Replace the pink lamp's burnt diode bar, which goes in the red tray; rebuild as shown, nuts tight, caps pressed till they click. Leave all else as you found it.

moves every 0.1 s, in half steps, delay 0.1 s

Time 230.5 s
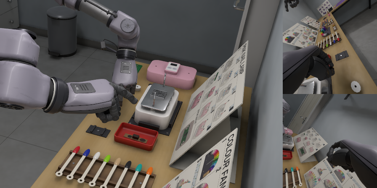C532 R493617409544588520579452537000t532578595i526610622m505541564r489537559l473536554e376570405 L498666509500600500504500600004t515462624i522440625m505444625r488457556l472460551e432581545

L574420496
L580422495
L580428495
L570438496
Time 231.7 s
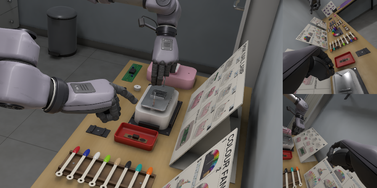C532 R493617409544588520579452537000t532578595i526610622m505541564r489537559l473536554e376570405 L524648508500600500505500600004t515462624i522440625m505444625r488457556l472460551e451585547

hold
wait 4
L501504498
L502508497
L503514500
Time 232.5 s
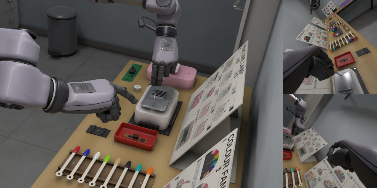C532 R493617409544588520579452537000t532578595i526610622m505541564r489537559l473536554e376570405 L524648508500600500505500600004t515462624i522440625m505444625r488457556l472460551e451585546

L502518501
L500520500
L498520499
L500516500
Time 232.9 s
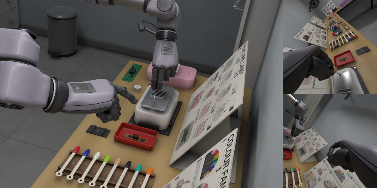C532 R493617409544588520579452537000t532578595i526610622m505541564r489537559l473536554e376570405 L524653507500600500505500600004t515462624i522440625m505444625r488457556l472460551e452585546

L500512500
L500510500
L500508500
L500508500
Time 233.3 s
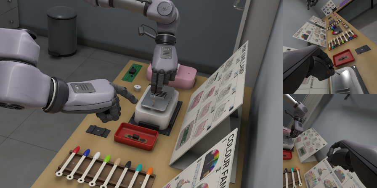C532 R493617409544588520579452537000t532578595i526610622m505541564r489537559l473536554e376570405 L524655508500600500505500600004t515462624i522440625m505444625r488457556l472460551e453585545

L500508500
hold
hold
hold
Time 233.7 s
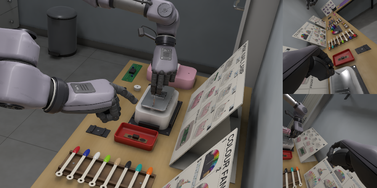C532 R493617409544588520579452537000t532578595i526610622m505541564r489537559l473536554e376570405 L524655507500600500505500600004t515462624i522440625m505444625r488457556l472460551e453585545

L497492500
L497478500
L500470500
L502470501
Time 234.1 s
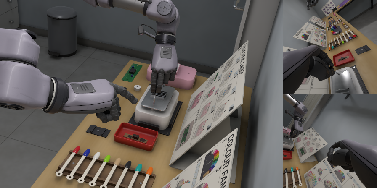C532 R493617409544588520579452537000t532578595i526610622m505541564r489537559l473536554e376570405 L524652507500600500505500600004t515462624i522440625m505444625r488457556l472460551e452585546

L500478500
L500488500
L500494500t500490497i499507498m500505498
hold
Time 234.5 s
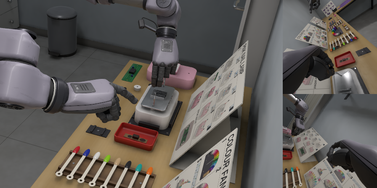C532 R493617409544588520579452537000t532578595i526610622m505541564r489537559l473536554e376570405 L524648507500600500505500600004t515462624i522440625m505444625r488457556l472460551e451585547

hold
hold
hold
hold
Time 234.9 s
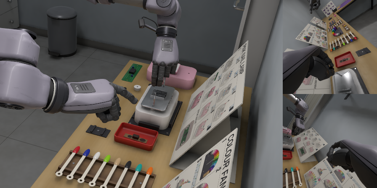C532 R493617409544588520579452537000t532578595i526610622m505541564r489537559l473536554e376570405 L524648508500600500505500600004t515462624i522441625m505444625r488457556l472460551e451585547

hold
L503504500
L506510499
L504516501
L502518501
L499520502
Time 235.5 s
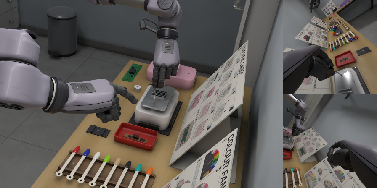C532 R493617409544588520579452537000t532578595i526610622m505541564r489537559l473536554e376570405 L525651508500600500505500600004t515462624i522441625m505444625r488457556l472460551e453585546

L498520499
L498516499
L500512500t502489497m500504499
L500510500
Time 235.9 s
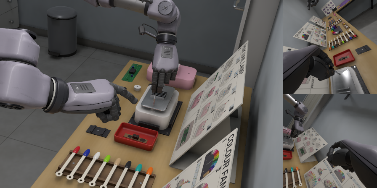C532 R493617409544588520579452537000t532578595i526610622m505541564r489537559l473536554e376570405 L525655508500600500505500600004t515462624i522441625m505444625r488457556l472460551e453585545

L500508500
L501508498
L501506498
L501504498
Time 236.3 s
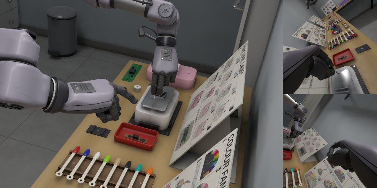C532 R493617409544588520579452537000t532578595i526610622m505541564r489537559l473536554e376570405 L525656508500600500505500600004t515462625i522441625m505444626r488457556l472460551e454585545

L500502500
hold
hold
L500508500t502484494i499509497m500507497
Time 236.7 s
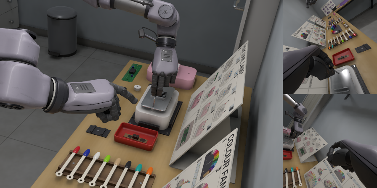C532 R493617409544588520579452537000t532578595i526610622m505541564r489537559l473536554e376570405 L525657508500600500505500600004t515462625i522441625m505444626r488457556l472460551e454585545

L500520500t502481492i499510496m500508495
L500528500t502480492i499512496m500509496
L498534499
L498536499
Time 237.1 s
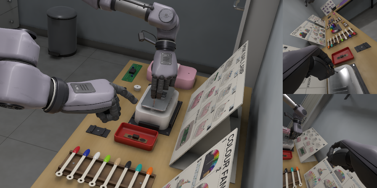C532 R493617409544588520579452537000t532578595i526610622m505541564r489537559l473536554e376570405 L525662508500600500505500600003t515461624i521441625m505445625r488457556l472460551e456585543

L501536498
L501528498
L500520500
hold
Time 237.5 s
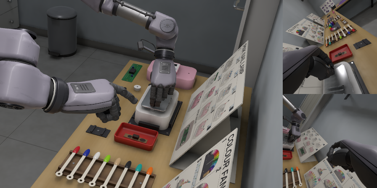C532 R493617409544588520579452537000t532578595i526610622m505541564r489537559l473536554e376570405 L525668507500600500505500600003t515461624i521441625m505445626r488457556l472460551e458585542

hold
hold
Lt501490497i500506498m500504498
Lt500499500i500501500m500501500
Lt500501500i500499500m500499500
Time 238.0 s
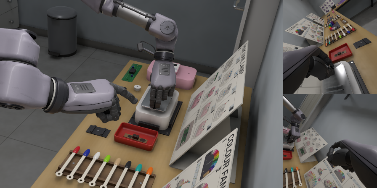C532 R493617409544588520579452537000t532578595i526610622m505541564r489537559l473536554e376570405 L525669507500600500505500600005t516463625i522440626m505444626r488457556l472460551e458585542

hold
L499504502t500501500i500499500m500499500
Lt500501500i500499500m500499500
Lt500506500i500495500m500494500
Lt499511499i501491499m500489499r500502505l500502504
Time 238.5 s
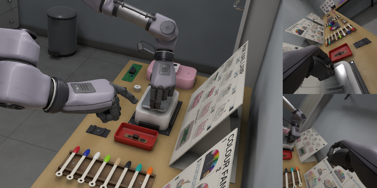C532 R493617409544588520579452537000t532578595i526610622m505541564r489537559l473536554e376570405 L525669507500600500505500600007t516463624i522438626m505443626r488457556l472460551e458585542

Lt499513500m500488500r500501505l501502505
Lt499512500i500497500m500490500r500501505l501502506
Lt500509500i500502500m500496500r500501505l500501504
Lt500501501i500502500m500502500r500501505l500500503
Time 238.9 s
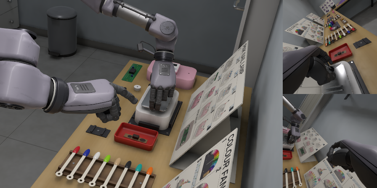C532 R493617409544588520579452537000t532578595i526610622m505541564r489537559l473536554e376570405 L525669507500600500505500600029t515474623i522431625m505430625r489459561l473462557e458585542

Lt500497501i500501500m500501500
Lt501488499i500503500m500504499r500500499l500500499
Lt501481495i499507498m500507497r500500497l500500497
Lt502481494i499508498m500509497
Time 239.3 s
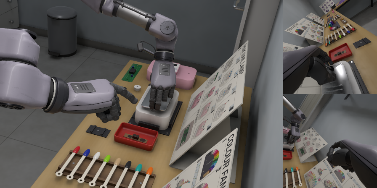C532 R493617409544588520579452537000t532578595i526610622m505541564r489537559l473536554e376570405 L525669508500600500505500600016t516465622i522436625m505433624r489460564l473462558e458585542

L500494500t501488496i499507498m500508498r500500497l500500498
L501482498t499514504i500495502m500496503r500500503l500500503
L500464497t499517504i501493502m500494503r500500504
L500442500t499517504
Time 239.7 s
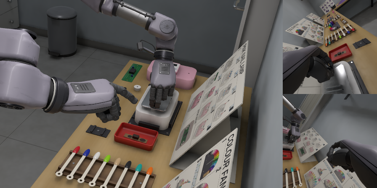C532 R493617409544588520579452537000t532578595i526610622m505541564r489537559l473536554e376570405 L525665507500600500505500600021t515471624i522435625m505435625r489460565l473462559e456585543

L499430504500498500500t500504500i500498500
L498432506t500498500i500501500
L490450517500494500500t500496499
L482478536499488502500m500501500
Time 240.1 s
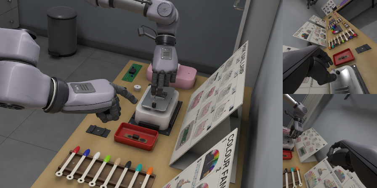C532 R493617409544588520579452537000t532578595i526610622m505541564r489537559l473536554e376570405 L524651509501600500502500600026t515474625i522433625m505433625r489460566l473462559e451584548

L471504558499482502500
L462524574500478500500
L457536585500474500500
L454540588500474500500
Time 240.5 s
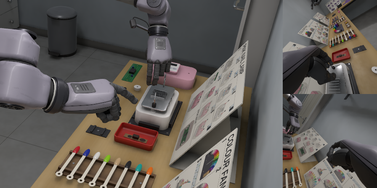C532 R493617409544588520579452537000t532578595i526610622m505541564r489537559l473536554e376569405 L518654522500600500489500599024t515473624i522434625m505434625r489460566l473462559e443579564

L456542589500474500500
L453546590500472500500
L456550586498472499500
L458550583498474499500
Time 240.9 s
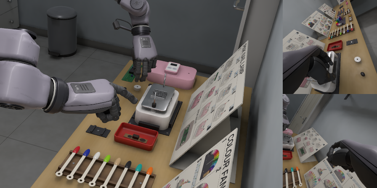C532 R493617409544588520579452537000t532578595i526610622m505541564r489537559l473536554e376569405 L508664541499600500469500595024t515473624i522434625m505434625r489460566l473462559e437570578

L462554574501478498500
L470556555503484500500
L482550532500490500500
L495538514
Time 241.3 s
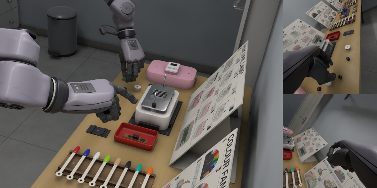C532 R493617409544588520579452537000t532578595i526610622m505541564r489537559l473536554e376570405 L500676555500600500454500589024t515473624i522434625m505434625r489460566l473462559e437568581

L499524504
L500514500
L498508499
hold
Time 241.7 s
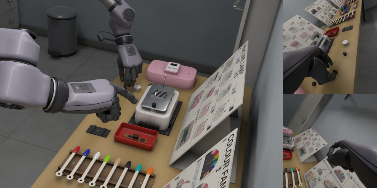C532 R493617409544588520579452537000t532578595i526610622m505541564r489537559l473536554e376570405 L500680556500600499454501589024t515473624i522434625m505434625r489460566l473462559e439570579

L500502500
hold
hold
hold
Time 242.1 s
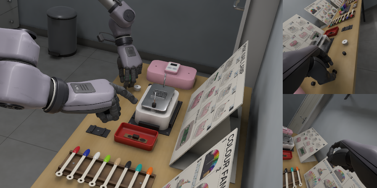C532 R493617409544588520579452537000t532578595i526610622m505541564r489537559l473536554e376570405 L500681556500600500454500589024t515473624i522434625m505434625r489460566l473462559e440570578

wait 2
L500512500
L499524502
L497526500
L499524502
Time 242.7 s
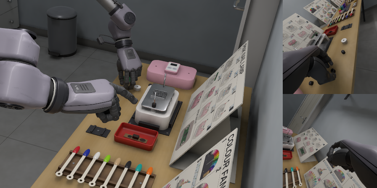C532 R493617409544588520579452537000t532578595i526610622m505541564r489537559l473536554e376570405 L500685556500600499454501589024t515473624i522434625m505434625r489460566l473462559e442572576

L500516500
hold
hold
Lt500499500
Li500502500m500502500
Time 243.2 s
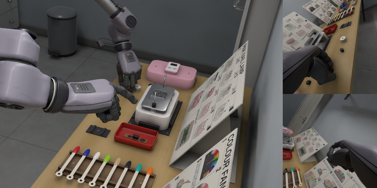C532 R493617409544588520579452537000t532578595i526610622m505541564r489537559l473536554e376570405 L500686556500600500454500589023t515473624i522434625m505435625r489460566l473462559e443573575

Lt500496500i500505500m500505500
L500500500500498500500t500495500i500505500m500505500
Li499505500m500505500
Lt500496500i499506500m500505500
Lt500496500i499506500m500505500
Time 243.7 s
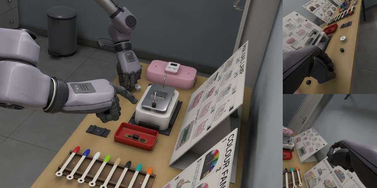C532 R493617409544588520579452537000t532578595i526610622m505541564r489537559l473536554e376570405 L500686556500600500453500588012t515468624i521441626m505441626r489460566l473462559e443573575

Lt500496500i499506500m500505500
Lt500495500i499506500m500506500
Lt500498499i500502499m500501499
Lt501493498i500504498m500502498r500500499l500500499
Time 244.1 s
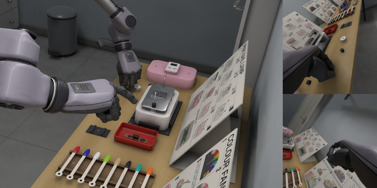C532 R493617409544588520579452537000t532578595i526610622m505541564r489537559l473536554e376570405 L500686556500600500453500588007t515467625i521445626m505445626r489460566l473462559e443573575

Lt501488496i500505497m500504497r500500497l500500497
Lt501487496i500506498
Li499507498m500505498r500500497l500500498
Lr500500497l500500498
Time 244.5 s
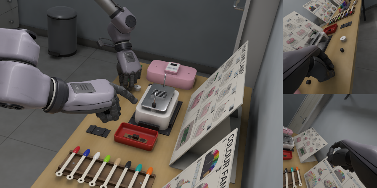C532 R493617409544588520579452537000t532578595i526610622m505541564r489537559l473536554e376570405 L500686556500600500453500588005t515465624i521445626m505445625r489460563l473462557e443573575

Ll500500498
Lr500500497l500500498
hold
Lr500499497l500499498
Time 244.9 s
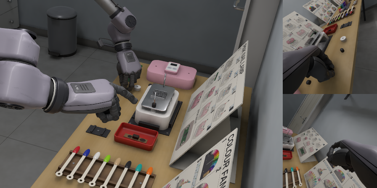C532 R493617409544588520579452537000t532578595i526610622m505541564r489537559l473536554e376570405 L500686556500600500453500588005t514465624i521446626m505445625r489460559l473462554e443573575

L500490500
L501478498
L511456495t502488496r500499498l500499498
L523438489
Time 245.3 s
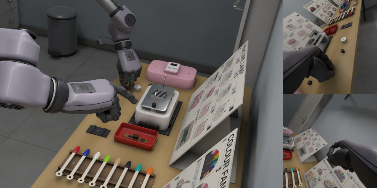C532 R493617409544588520579452537000t532578595i526610622m505541564r489537559l473536554e376570405 L500683556500600500453500588005t514465624i521446626m505445625r488459557l473461553e440571578

L540428482
L556422473
L565420468
L568422467
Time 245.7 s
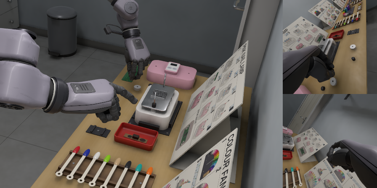C532 R493617409544588520579452537000t532578595i526610622m505541564r489537559l473536554e376570405 L510667552500600500453500589005t514465624i521445626m505445625r488458556l472460551e439567583

L568426467
L569430466t503489497i499507497m500506497r500499500l500499500
L565436468
L557446472
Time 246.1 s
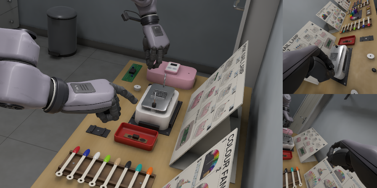C532 R493617409544588520579452537000t532578595i526610622m505541564r489537559l473536554e376570405 L526649543500600500453500588005t515465624i521445626m505445625r488457556l472460551e446568584

L545466478
L533488484
L519508491
L508518496t501488496m500504498
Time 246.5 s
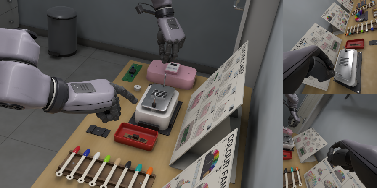C532 R493617409544588520579452537000t532578595i526610622m505541564r489537559l473536554e376570405 L534645540500600500453500588005t516466624i521445626m505446625r488457556l472460551e451571581

L501518498
L500510500
L500506500
hold
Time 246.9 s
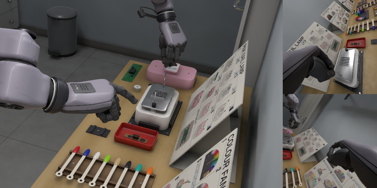C532 R493617409544588520579452537000t532578595i526610622m505541564r489537559l473536554e376570405 L534648540500600500453500588005t515465624i521445626m505445625r488457556l472460551e451572579

L500502500
hold
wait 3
L502502497
L502506494
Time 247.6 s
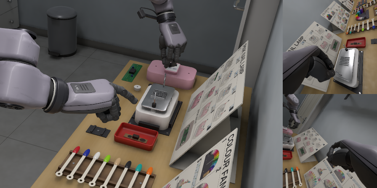C532 R493617409544588520579452537000t532578595i526610622m505541564r489537559l473536554e376570405 L534648539500600500453500588005t515465624i521445626m505445625r488457556l472460551e451572578

L502512494
L501518498
L500520500
L500520500t501489497
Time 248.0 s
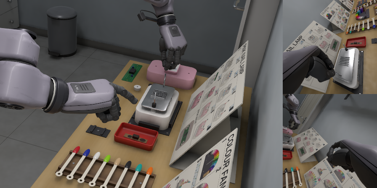C532 R493617409544588520579452537000t532578595i526610622m505541564r489537559l473536554e376570405 L535652539500600500453500589005t515465624i521445626m505445625r488457556l472460551e452574576

L500516500
L500512500
L500510500
L500508500
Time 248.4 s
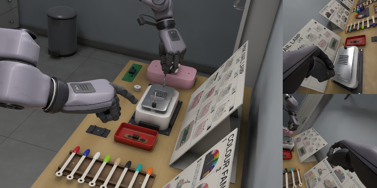C532 R493617409544588520579452537000t532578595i526610622m505541564r489537559l473536554e376570405 L535655539500600500453500588005t515465624i521445626m505445625r488457556l472460551e452575574

L500508500
L502508501
hold
hold
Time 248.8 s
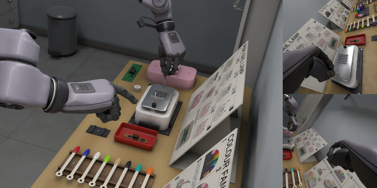C532 R493617409544588520579452537000t532578595i526610622m505541564r489537559l473536554e376570405 L535656539500600500453500588005t515465624i521445626m505445625r488457556l472460551e453576573

hold
L500510500t501483494i499510496m500507497
L498520499t502481493i499511496m500508497
L500528497t502480492i499512495m500509496
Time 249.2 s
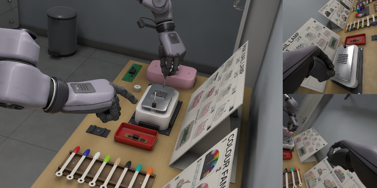C532 R493617409544588520579452537000t532578595i526610622m505541564r489537559l473536554e376570405 L535658539500600500453500588004t514465624i521446626m505445625r488457556l472460551e453576572

L500532500t503480493
L502534501t503481493
L500536500
L501530498
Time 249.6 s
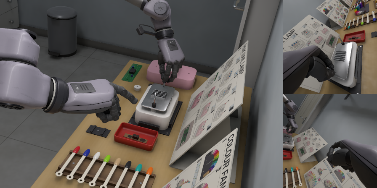C532 R493617409544588520579452537000t532578595i526610622m505541564r489537559l473536554e376570405 L535665539500600500453500588004t514465624i521446625m505445625r488457556l472460551e456578568

L500520500
L500510500
hold
hold
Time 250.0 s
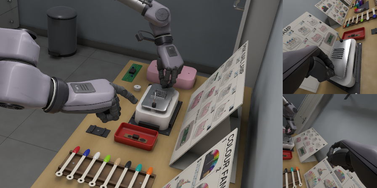C532 R493617409544588520579452537000t532578595i526610622m505541564r489537559l473536554e376570405 L535669539500600500453500588004t514465624i521446625m505446625r488457556l472460551e457579566

Lt502485495i499509497m500506497
Lt501495499i500503499m500502499
Lt500501500i500499500m500499500
hold
Li500499500m500499500
